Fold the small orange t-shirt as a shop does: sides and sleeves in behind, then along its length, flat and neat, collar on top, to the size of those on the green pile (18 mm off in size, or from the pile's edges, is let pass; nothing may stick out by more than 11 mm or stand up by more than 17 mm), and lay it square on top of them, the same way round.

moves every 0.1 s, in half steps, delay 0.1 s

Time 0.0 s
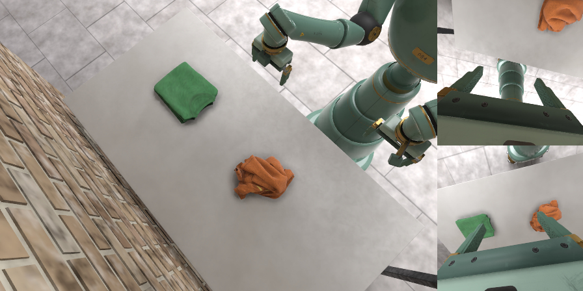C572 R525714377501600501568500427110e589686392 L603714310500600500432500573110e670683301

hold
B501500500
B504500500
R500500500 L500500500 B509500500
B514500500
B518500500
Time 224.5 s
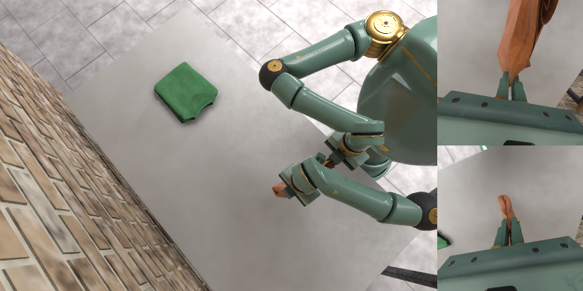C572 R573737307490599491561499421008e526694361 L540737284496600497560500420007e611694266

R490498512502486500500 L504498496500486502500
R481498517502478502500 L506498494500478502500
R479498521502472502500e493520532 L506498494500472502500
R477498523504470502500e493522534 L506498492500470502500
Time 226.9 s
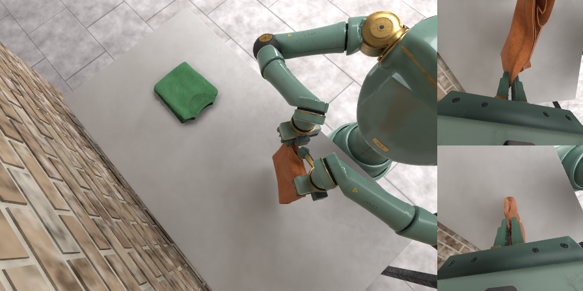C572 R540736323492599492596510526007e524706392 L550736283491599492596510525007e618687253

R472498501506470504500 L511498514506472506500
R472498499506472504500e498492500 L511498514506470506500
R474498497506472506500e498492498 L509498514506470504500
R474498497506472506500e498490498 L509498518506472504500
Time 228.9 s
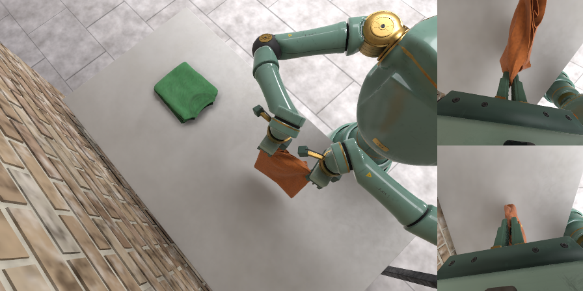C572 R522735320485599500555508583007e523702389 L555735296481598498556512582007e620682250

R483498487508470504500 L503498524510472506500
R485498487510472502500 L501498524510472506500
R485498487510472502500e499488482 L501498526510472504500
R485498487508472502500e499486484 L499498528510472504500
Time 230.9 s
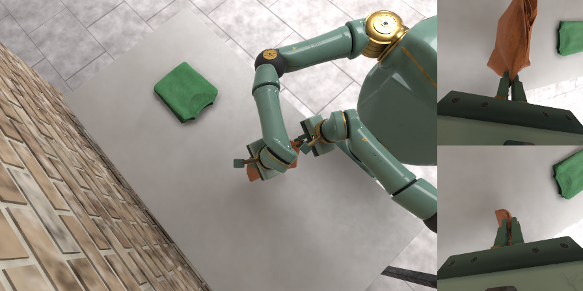C572 R510735307474595515458475587007e524694370 L546735323464593509461476589007e613677263

R502498490510474498500 L481498525514474503500
R502496490512474499500 L481498525516474503500
R504498490512474499500e505490484 L483498521514476503500
R502498492510478498500e503486488 L483498519512478503500
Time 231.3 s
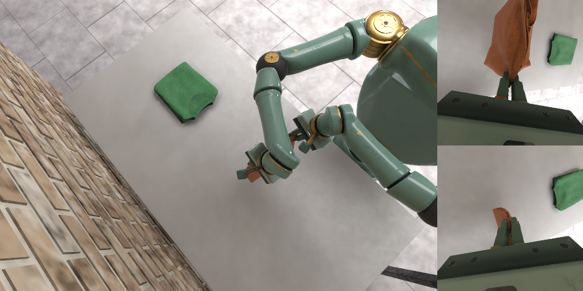C572 R510735304472594518442468575007e524693367 L542735328461591511445467577007e611678267

R502498494508482500500 L487498515510482502500
R502498496506488500500 L492498512506488502500
R502498498502492500500 L496498506504494502500
hold
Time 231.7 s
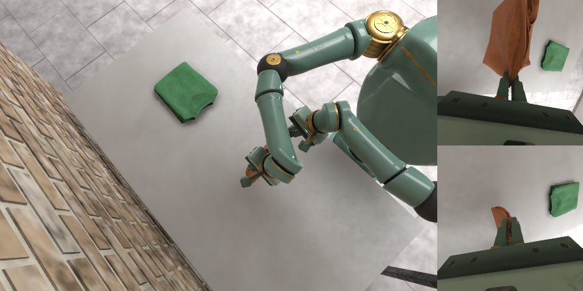C572 R510734303470593520434465566007e525691364 L540734331458590512438462568007e609678270

hold
L500498500
hold
hold
R502498500
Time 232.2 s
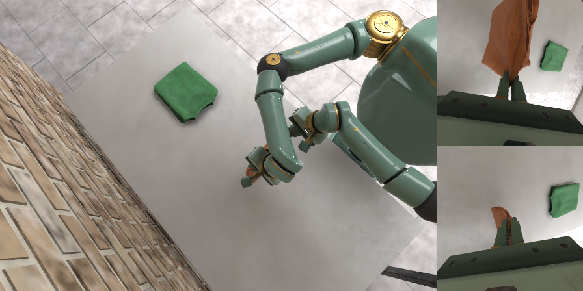C572 R511734303470593519433465566007e525691365 L539734331458590513438461568007e609678270

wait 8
B500497500
B500492500
B500486500
B500481500
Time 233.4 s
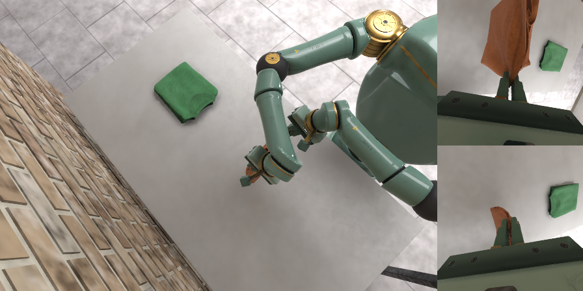C572 R509734304470593519433465566007e524691365 L538734332458590513438461568007e608678271

B500476500
B500472500
B500467500
B500463500
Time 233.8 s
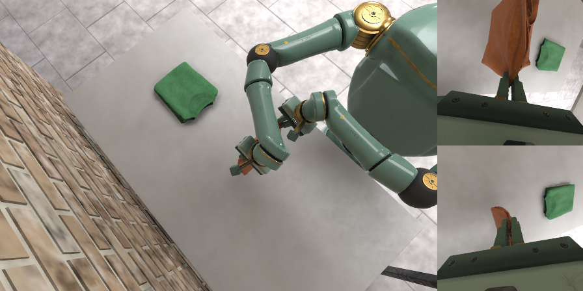C572 R502734312470593519433465566007e518691372 L531734340458590513438461568007e602678278

B500459500
B500455500
B500451500
B500448500
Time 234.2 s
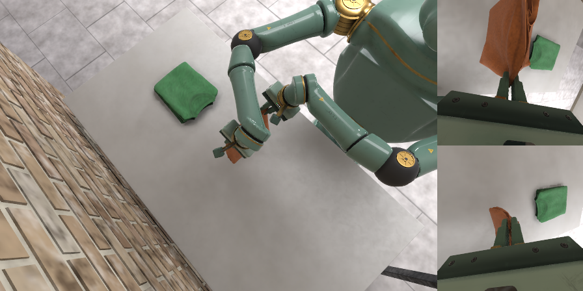C572 R490734325470593519433465566007e506691385 L519734353458590513438461568007e591678290

B500446500
B500444500
B500442500
B500441500
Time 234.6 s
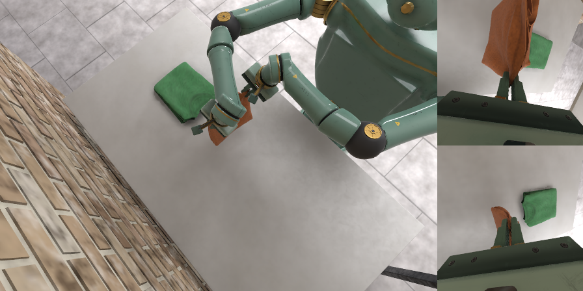C572 R475734342470593519433465566007e491691401 L504734370458590513438461568007e575678306

B500441500
B500440500
B500441500
B500441500
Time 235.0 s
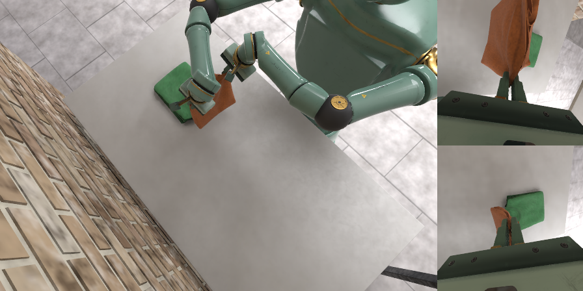C572 R458734360470593519433465566007e474691420 L487734389458590513438461568007e559678325

B500443500
B500445500
B500447500
B500449500
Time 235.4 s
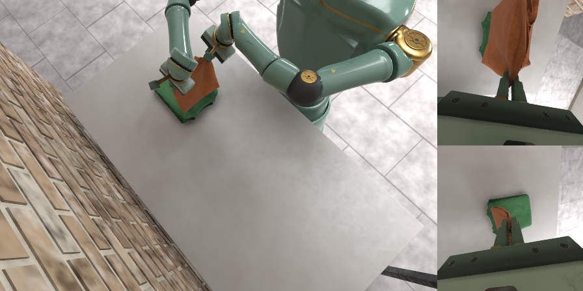C572 R442734378470593519433465566007e458691437 L471734406458590513438461568007e543678342

B500452500
B500456500
B500460500
B500464500
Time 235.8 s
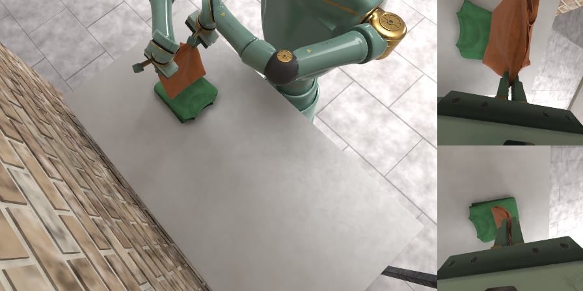C572 R429735392470594519433465566007e445691452 L457735421458590512438462568007e529678357

B500468500
B500473500
B500478500
B500483500
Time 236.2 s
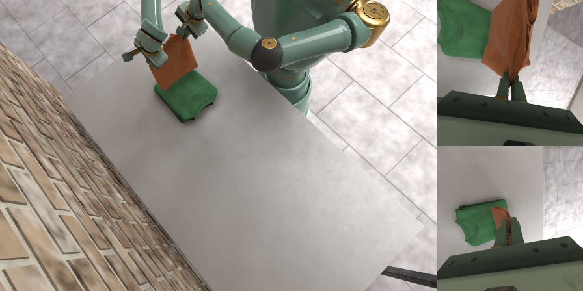C572 R420735402470594519433465566007e435691462 L449735430458590512438462568007e520678367

B500488500
B500494500
hold
hold
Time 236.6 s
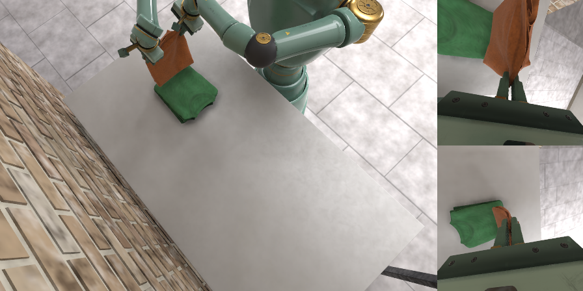C572 R417735405470594519433465566007e432691466 L446735433458590512438462568007e516678371

hold
hold
hold
hold
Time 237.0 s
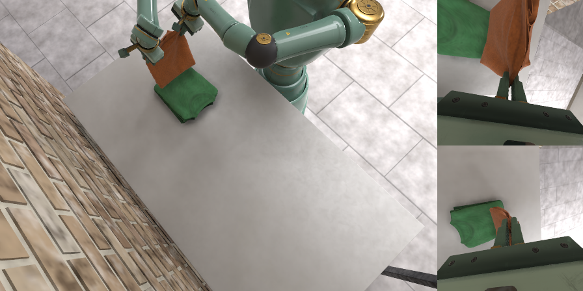C572 R417734405470593519433465566007e432691466 L446734433458590513438461568007e516678371

hold
hold
hold
hold
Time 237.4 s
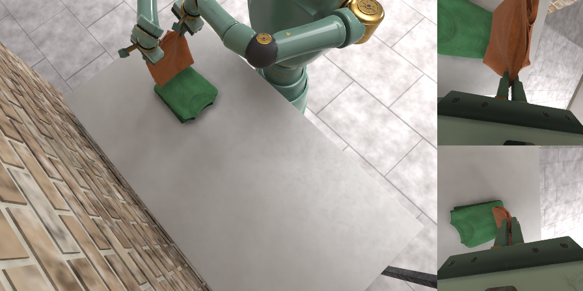C572 R417734405470593519433465566007e432691466 L446734433458590513438461568007e516678371

hold
hold
R498502502502500502500 L498502502502500502500
R496506502504500504500 L496506502506500504500
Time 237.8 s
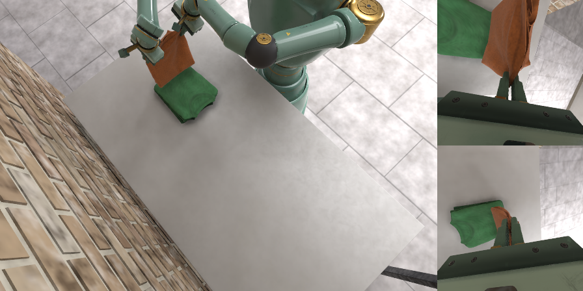C572 R417734405470593519433465566007e432691466 L446734433458590513438461568007e516678371

R494510502508500506500 L494510502508502504500
R492512502510500508500 L492512502510502506500
R490512504510502510500e505490486 L492512504512502508500
R490512504510502510500e505488488 L492512504512502508500
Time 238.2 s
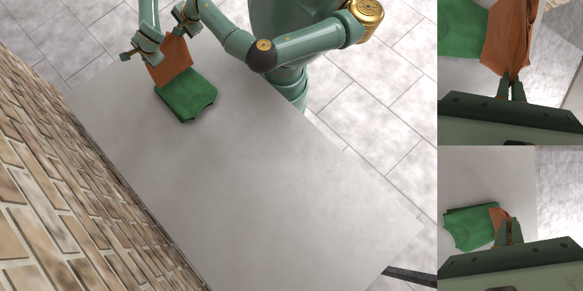C572 R416737405465591524435458564007e432692464 L444737433455587518440455566007e517682369

R488510503510500510500e505494486 L492512502512502507500
R490512502510500508500 L490514502512502507500
R490512502508500508500 L490512502510502506500
R492510502508500508500 L492510504510502506500
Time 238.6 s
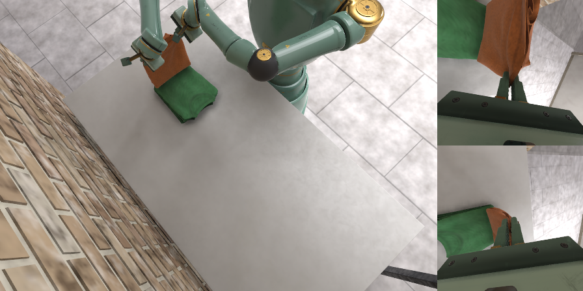C572 R413740405460586531439450561007e433691461 L442740433451583526443447563007e518688366

R494506504506500506500 L496506504508502506500
R496504502504500504500 L496504502
L498502500502500502500
hold
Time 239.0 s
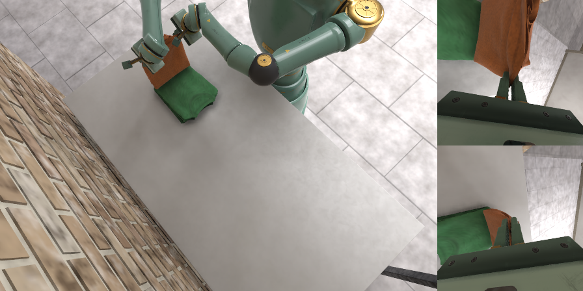C572 R412741406457584534441445559007e434692460 L441741434449580530446443561007e519691365

hold
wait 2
R498500506 L498500506502500500500
R494500510502500500500 L492500512
R489500514 L487498515502500502500
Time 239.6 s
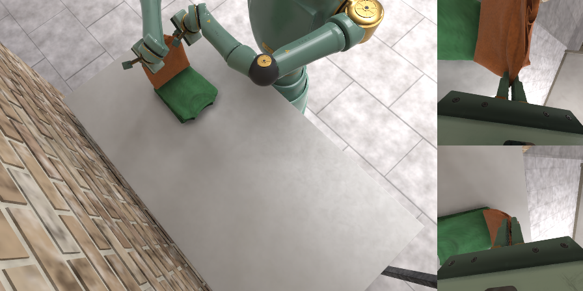C572 R412742406456583534441445559007e434692460 L441742434448580530446442561007e519692365

R487498515502500502500 L487498517502498502500
R487500515502498502500 L487500517
R489500514504498502500 L487502515502498502500
R490506512 L489506514504500502500
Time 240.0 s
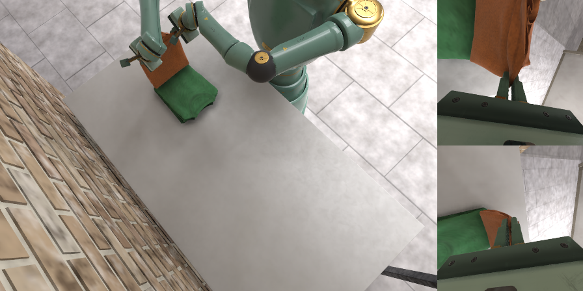C572 R409742409456583535441444558007e433692462 L438742437448579531446441560007e517693368

R492512510504500502500 L492512510504500502500
R498518504 L498516504
R504516496 L504516498
R510510490 L510512490
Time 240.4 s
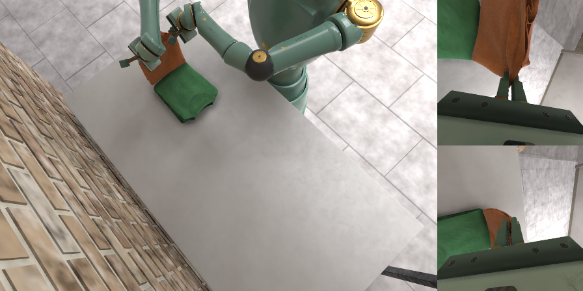C572 R407744411455581536441442557007e433694463 L436744439447578532446439559007e516695370

R515506487 L515506487
R517504485 L517502483
R517502483 L517502483
R517502483 L517504485
